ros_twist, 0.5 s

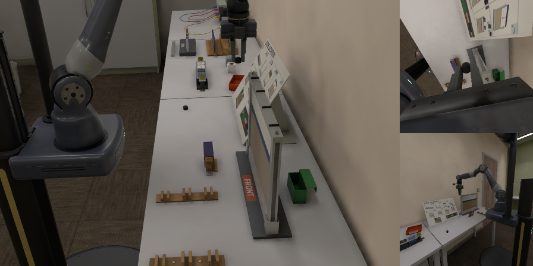R 564 183 344, 0 0 -100, 100 0 0, 19. Base. Camera 425 -1127 801, 0 87 -49, 100 -2 -4

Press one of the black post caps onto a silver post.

twist: {linear: {x: 0.077, y: -0.116, z: 0.059}, angular: {x: 0.00, y: 0.00, z: 0.00}}
gripper: {position: 0.001}
cmd_vel: {linear: {x: 0.000, y: 0.000}, angular: {z: 0.000}}
